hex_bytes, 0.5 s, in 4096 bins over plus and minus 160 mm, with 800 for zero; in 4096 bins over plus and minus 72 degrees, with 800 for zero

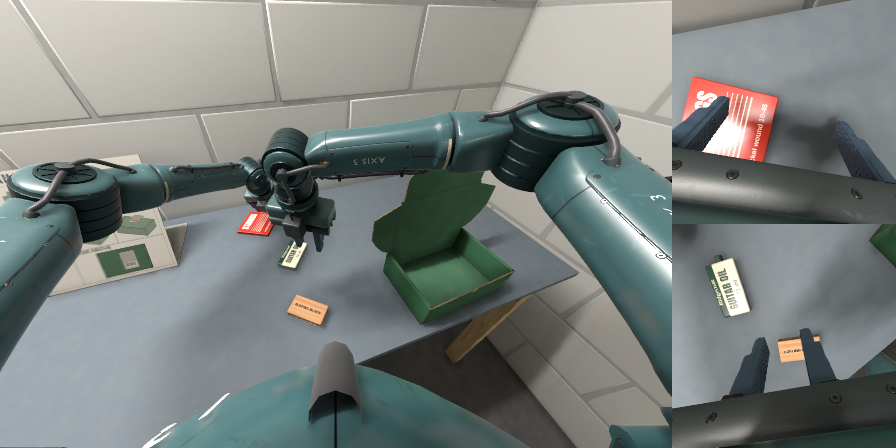R -56 345 322, 5 99 15, 96 0 -28, 34. L -195 456 576, 4 89 45, 99 1 -11, 110. Base. Head 0 42. Camera 509, 0 67 74, 100 0 0

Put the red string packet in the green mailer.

800800800800800800B0B67958F83A7F6800818000800800800800800
